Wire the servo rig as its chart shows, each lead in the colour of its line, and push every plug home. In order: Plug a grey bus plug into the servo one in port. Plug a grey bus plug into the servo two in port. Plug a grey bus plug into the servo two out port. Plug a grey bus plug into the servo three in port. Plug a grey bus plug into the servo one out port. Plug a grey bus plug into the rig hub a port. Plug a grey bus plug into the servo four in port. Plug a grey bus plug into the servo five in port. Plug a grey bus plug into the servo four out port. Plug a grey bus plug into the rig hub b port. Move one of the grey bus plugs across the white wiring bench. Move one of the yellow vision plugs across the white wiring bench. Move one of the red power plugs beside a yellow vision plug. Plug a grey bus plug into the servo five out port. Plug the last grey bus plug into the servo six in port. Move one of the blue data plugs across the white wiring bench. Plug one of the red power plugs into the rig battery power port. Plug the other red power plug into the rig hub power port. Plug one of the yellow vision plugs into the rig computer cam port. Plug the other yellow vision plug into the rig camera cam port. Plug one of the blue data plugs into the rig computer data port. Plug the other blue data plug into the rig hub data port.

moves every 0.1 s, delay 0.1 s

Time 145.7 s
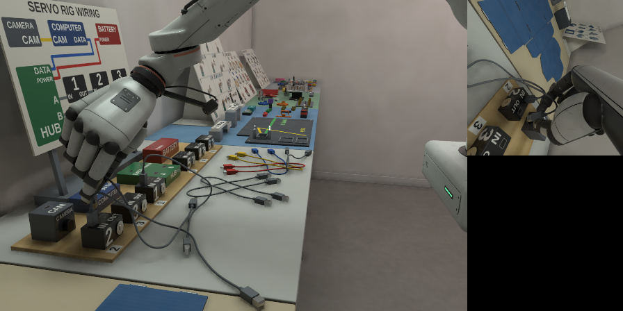C516 R441562413450586509481499402000t524554676i531585678m508553598r486552585l470552580e561447434

R506501502492507499500
R506500502490507499500
R506500503490507499500
R505500503491506499500
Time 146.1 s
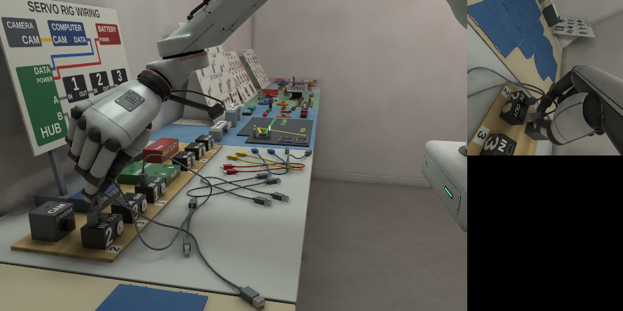C516 R443563413452588503470487405000t524554676i531585678m508553598r486552585l470552580e562447436

R506501502491506499500
R506501502491507498500
R504500502493505499500
hold
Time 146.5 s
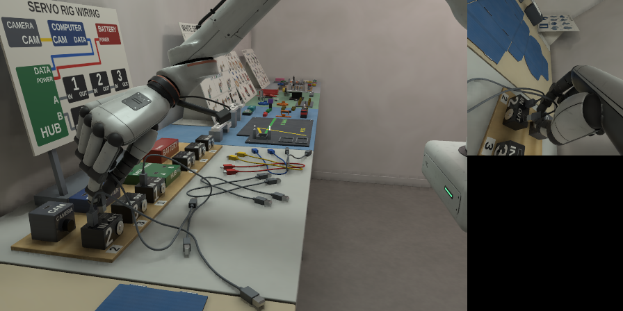C516 R445564414455589496461476411000t524554676i531585678m508553598r486552585l470552580e562447438

hold
hold
hold
R503502499499501503500
R505504499499502506500
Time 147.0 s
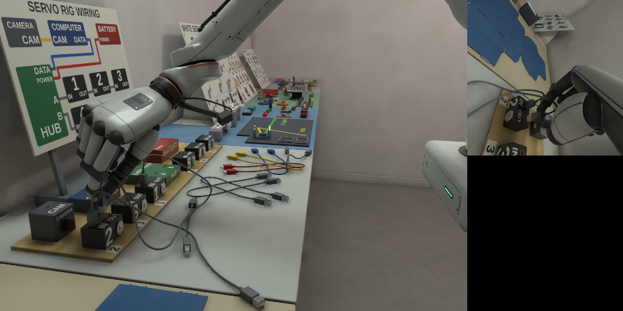C516 R445564414454589495460475412000t524554676i531585678m508553598r486552585l470552580e562447438

hold
hold
R501501501
R501502500
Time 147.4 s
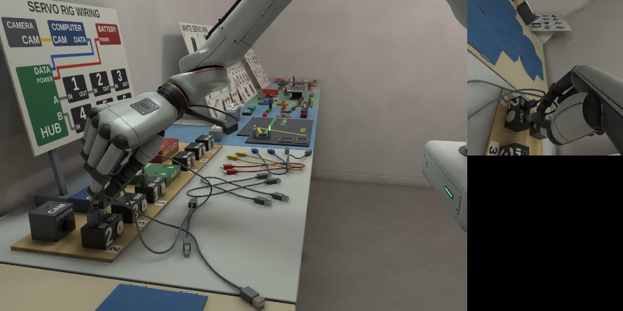C516 R446565413449586495460471413000t524554676i531585678m508553598r486552585l470552580e562447438

R501502500
R501502500
R501502500501500500500
R501502499503500500500
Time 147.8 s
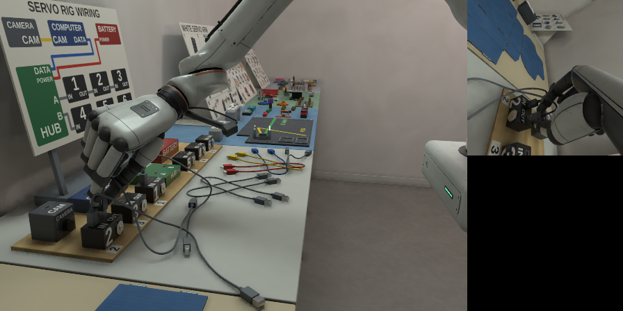C516 R446566413450586495460472413000t524555676i531585678m508553598r486552585l470552580e562447438

R501502498504500499500
hold
hold
R501502500501500500500
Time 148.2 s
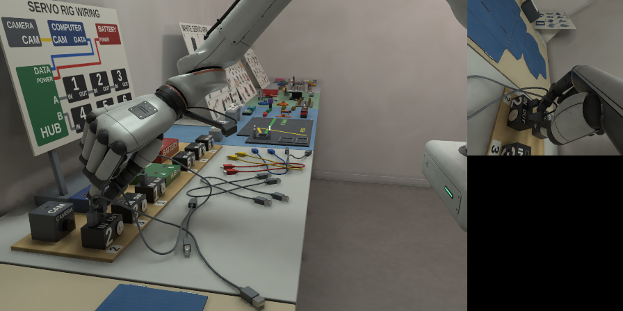C516 R445567413450587498460475412000t523555676i530585678m508553598r486552585l470552580e562447437

hold
hold
R502502501
R502503501
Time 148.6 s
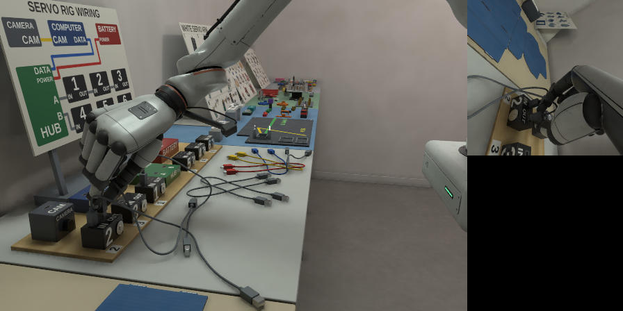C516 R445567413450587498460475412000t523555676i530585678m508553598r486552585l470552580e562447436

hold
R501503500
hold
hold
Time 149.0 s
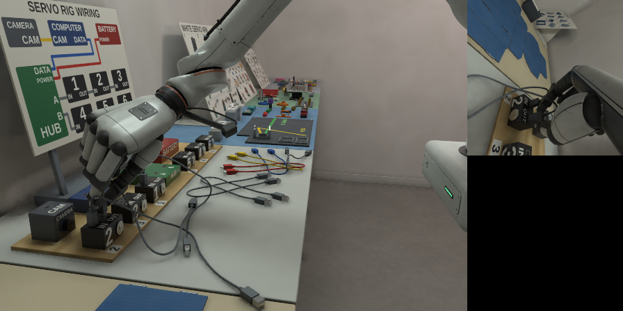C516 R445567413450587498460475412000t523555676i530585678m508553598r486552585l470552580e562447436

hold
hold
R502500501
R502499501
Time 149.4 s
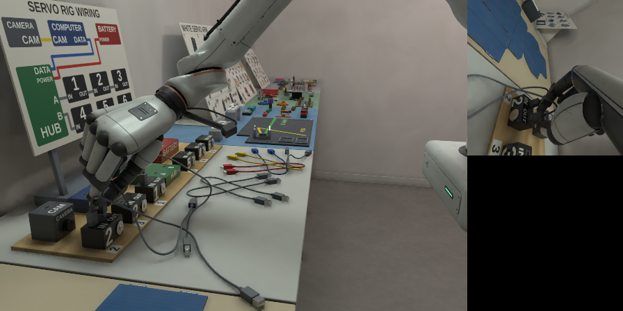C516 R445567413450587498460475412000t523555676i530585678m508553598r486552585l470552580e562447437

hold
R501499500
hold
hold
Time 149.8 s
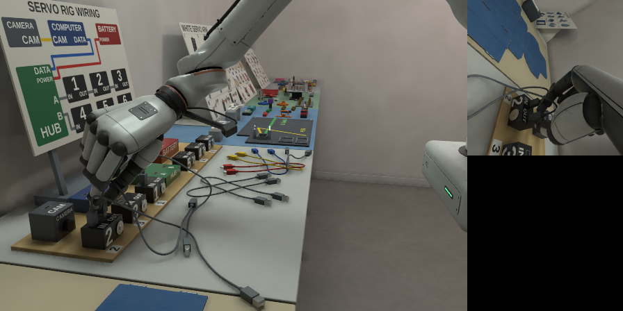C516 R446567413450587498460475412000t524554676i530585678m508553598r486552585l470552580e562447436

hold
Rt510489500i500503500
Rt510490500i500505500
Rt510490499
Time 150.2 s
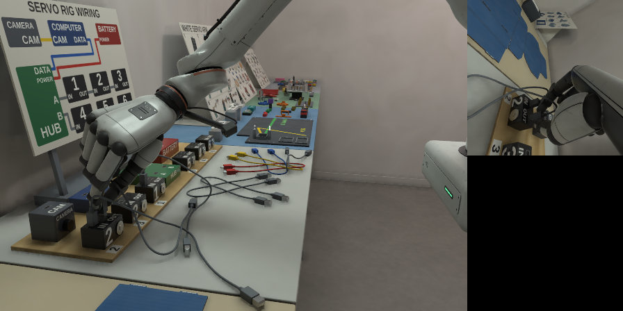C516 R446567413450587499460475412000t528550676i530586677m508553598r486552585l470552580e562447436

Rt504495500
Rt498500501i500501501
Rt496502502i500500501
Rt496503501
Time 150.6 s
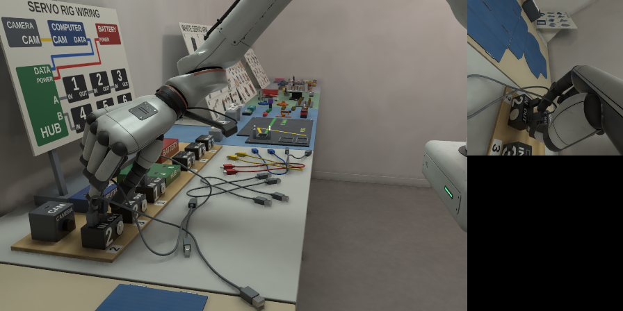C516 R446567413450587499460476412005t533544676i530588678m508553598r486552585l470552580e562447436

Rt498502500
hold
Rt499500500
hold
hold
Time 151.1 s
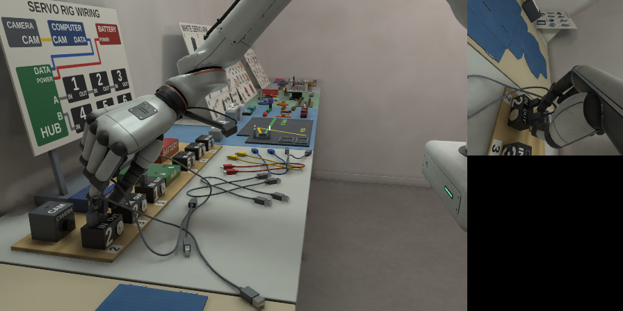C516 R446567413450587499460476412003t530546677i530587678m508553598r486552585l470552580e562447436

R501495500502497500500
R501491500504495499500
R500490499507492499500
R500492498509490499500
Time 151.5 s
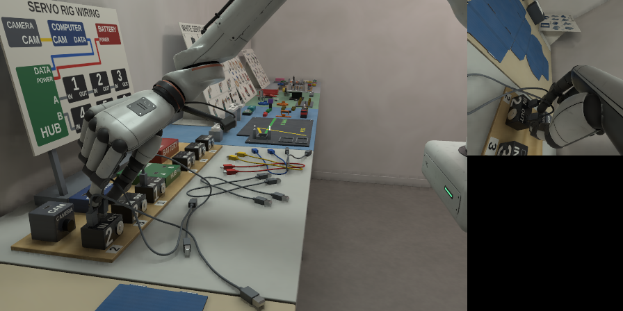C516 R446564413451587500467481408003t530546677i530587678m508553598r486552585l470552580e563446436

R500493499509490499500
R501494499509492498500
R501495499507494499500
R501496499505496499500
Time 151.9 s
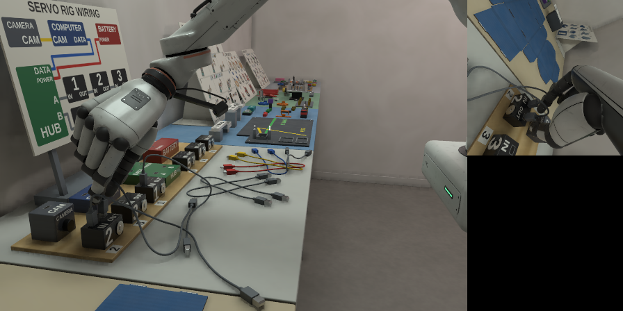C516 R445562412452587505479494402003t530546677i530588678m508553598r486552585l470552580e563445434

hold
hold
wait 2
R501499502
R501499504
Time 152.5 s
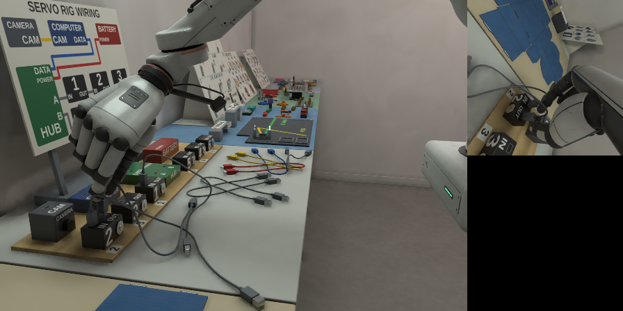C516 R445562412452588507480497402003t530546677i530588678m508553598r486552585l470552580e563445434

hold
hold
hold
Rt500514498i500489496
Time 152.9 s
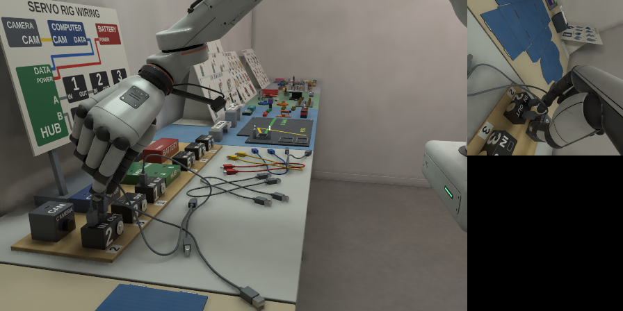C516 R445562413452588506480496402003t530546677i530588678m508553598r486552585l470552580e563445435

hold
Rt501515498i500489496
Ri499489496
Rt501511497
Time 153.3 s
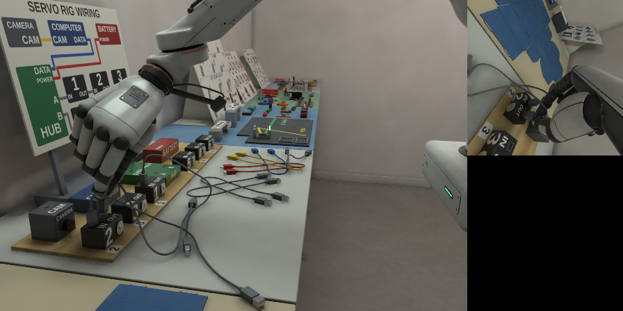C516 R445562413452588507480496402000t530558676i531579675m508553598r486552585l470552580e563445434

Rt501515495i499489495
Rt502520492
Rt503523490
Rt503524489
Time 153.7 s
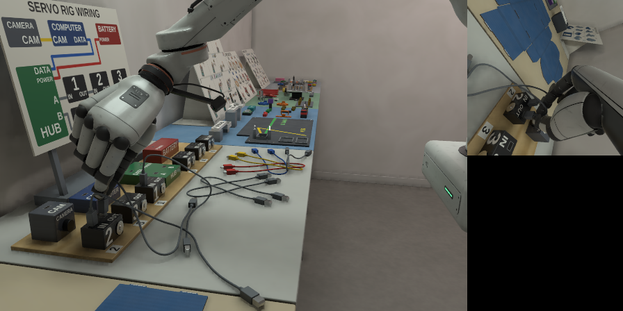C516 R445562413452588507480497402000t530561675i531580675m508553598r486552585l470552580e563445434

Rt504525488
hold
hold
R500500498
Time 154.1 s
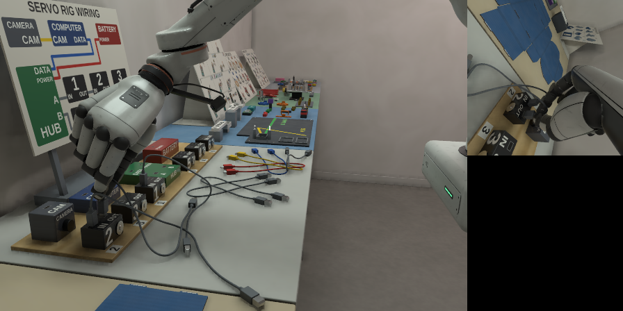C516 R445562413452588507480497402000t530562674i531581675m508553598r486552585l470552580e563445434

R499500497
R499502498
R500503499
R501504500
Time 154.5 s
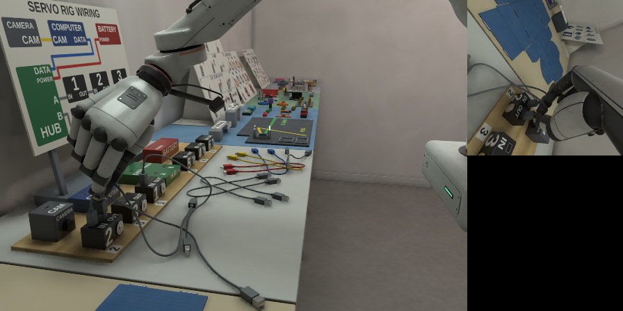C516 R445562412452588507480497402000t530563674i531582675m508553598r486552585l470552580e562446434

R502506500t501500500
R502507500
R501508500500499500500t500500501
R501508501t501504500
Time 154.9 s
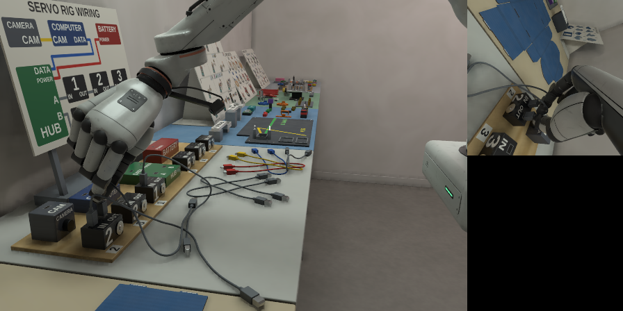C516 R445564412452588506481496402000t529557676i530578674m508553598r486552585l470552580e562447434

R502507501t502510498
R502508501t502516496
R502509500
R502509500t503509496
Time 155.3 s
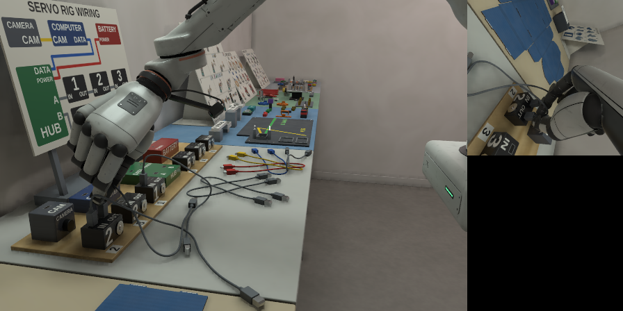C516 R444564412452587506481496402000t528557677i530578674m508553598r486552585l470552580e561447434

Rt504509495
Rt504507495
Rt503514493
Rt504521491
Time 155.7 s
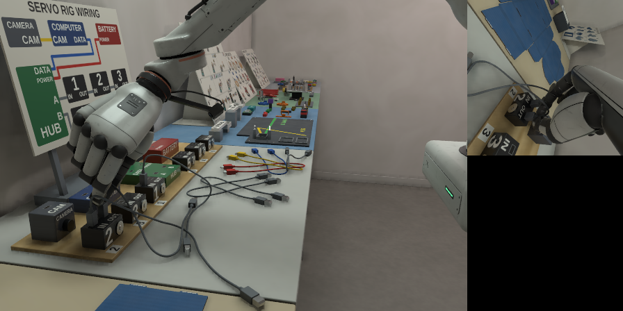C516 R444565412452587506481496402000t528556675i530577673m508553598r486552585l470552580e561448434

Rt504523491
hold
R502504501
R502502501
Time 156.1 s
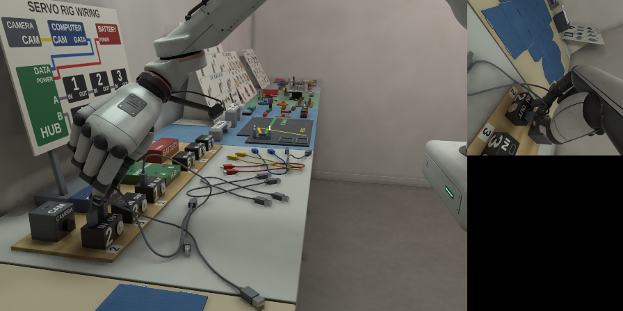C516 R444565412452587506481496402000t528558675i530578674m508553598r486552585l470552580e561448434

R502502500
R502502500
hold
hold
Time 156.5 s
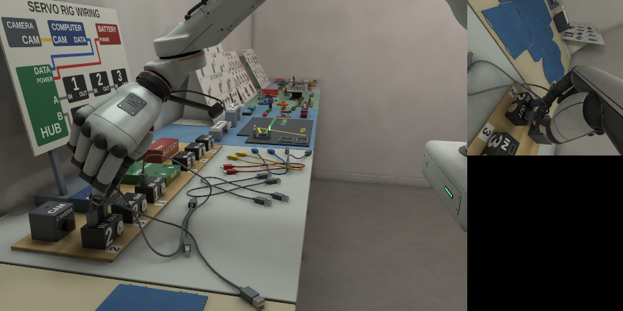C516 R444565412452588506481496402000t528558675i530579674m508553598r486552585l470552580e561447434

Rt505496500i500505500
Rt508493501
Rt509492501i499505500
Rt508493501i500505501
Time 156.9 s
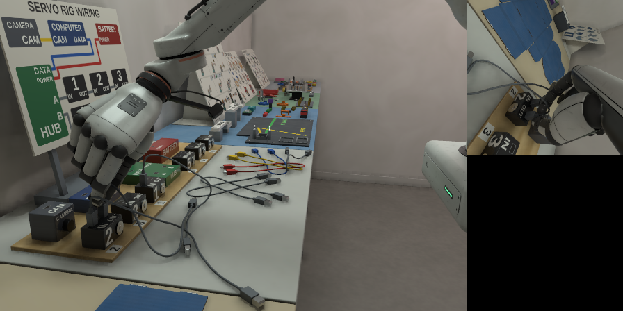C516 R444565412452588506481497402000t534552676i530582674m508553598r486552585l470552580e561447434

Rt504498500i500501500
Rt498503500i501499501
Rt495505500
Rt494505499
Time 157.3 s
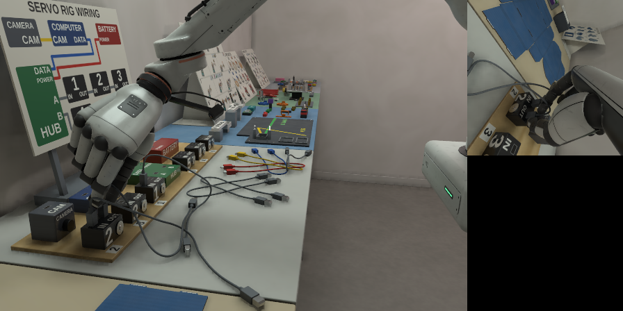C516 R445565412452588506481496402000t535551676i530582674m508553598r486552585l470552580e561448434

Rt492509498
Rt492512496i500499499
Rt493514496
Rt498514495i500498498
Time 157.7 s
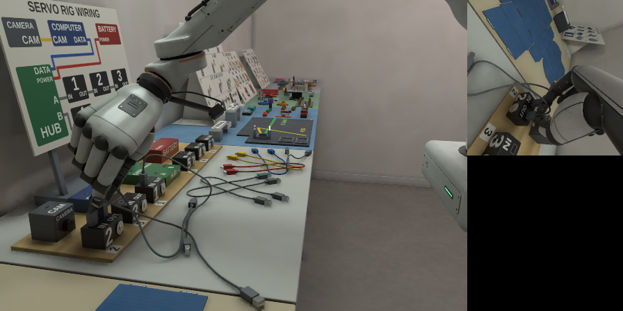C516 R445565412452588506481496402000t527557675i530582674m508553598r486552585l470552580e561447434

R501499500t505510496
R501494500t505506497i500497498
R501489499
R501490499
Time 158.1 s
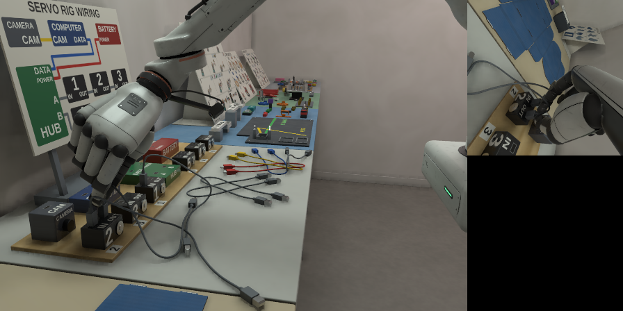C516 R445564412452588506481497402000t528561673i531582673m508553598r486552585l470552580e562447434

Rt505492503i500500501
R501496500t505491503
Rt502494502i500499501
Rt498497501i499495500
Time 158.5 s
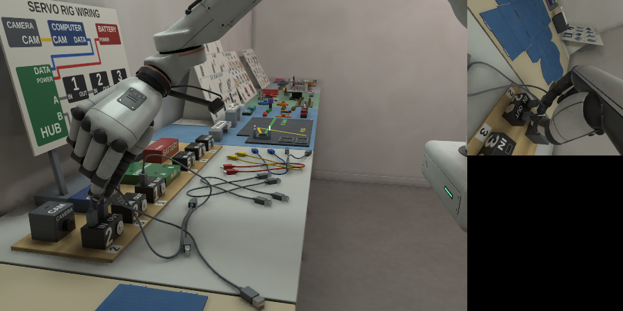C516 R445562412452588506481497402000t533554676i531582674m508553598r486552585l470552580e562446434

Rt497498501
Rt498492502i499501502
Rt499493501i500504502
Ri500505502
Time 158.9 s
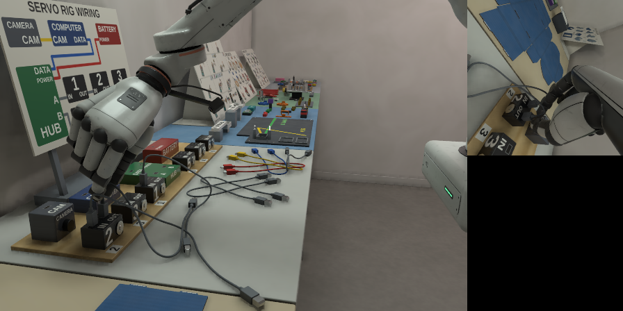C516 R445563412452588506481497402000t530547677i530581676m508553598r486552585l470552580e562446434

Ri500505502
hold
hold
hold
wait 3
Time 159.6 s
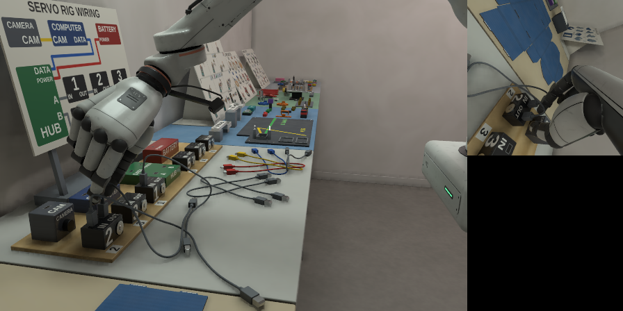C516 R445563412452588506481497402002t530546677i530585678m508553598r486552585l470552580e562446434

R503485500
R505469500
R507457500499501500500
R509456501497501501500
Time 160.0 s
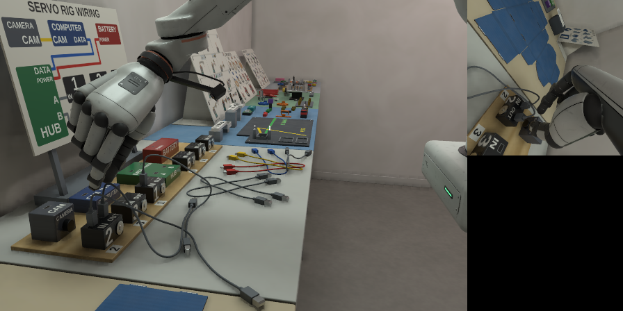C516 R446551412452587506480496402002t530546677i530586678m508553598r486552585l470552580e568441434

R513464504494504502500
R517476507490506503500
R520488508487508504500
R521495510487510505500
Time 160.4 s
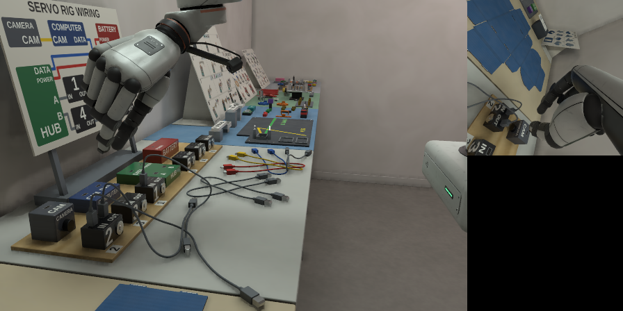C516 R453540414448585498472481406002t530546677i530586678m508553598r486552585l470552580e578433435

R521497509488511506500
R522497509489512506500
R523497508491513507500
R523497508493514507500
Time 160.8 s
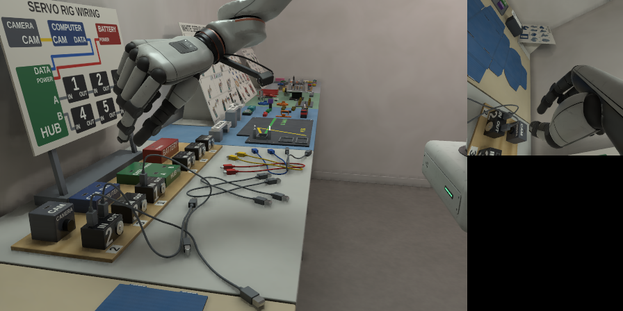C516 R461538418439579495459463417002t530546677i530586678m508553598r486552585l470552580e586428436

R525498507494516507500
R524499507496516506500
R521503509499517505500
R516507511501517505500
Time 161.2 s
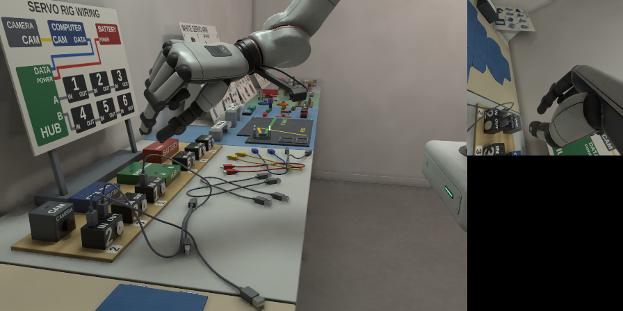C516 R470537422432573505444453432002t530546677i530586678m508553598r486552585l470552580e595424434

R513512513503517503500
R512515514505517502500
R510516514507517501500
R510516514509517499500
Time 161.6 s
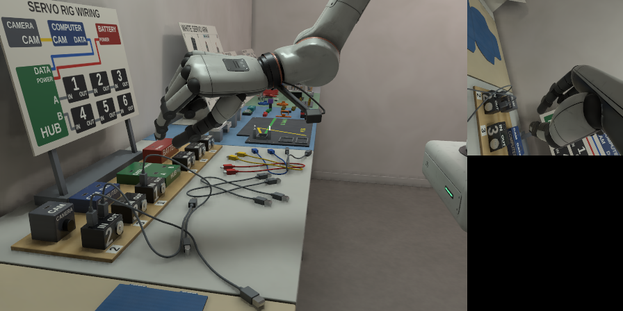C516 R474542428432570523432453443002t530546677i530586678m508553598r486552585l470552580e596423431

R509515514510517498500
R508514513510516497500
R508515512510515495500
R507514511509515495500
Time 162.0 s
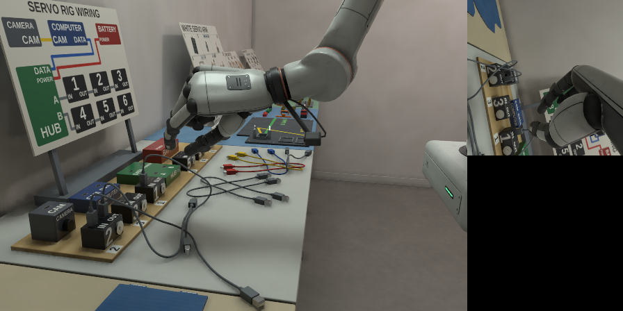C516 R478549436445567551417464457002t530546677i530586678m508553598r486552585l470552580e592425426

R505514511509515494500
R504514510509515493500
R502516505508515491500
R499519501507515490500
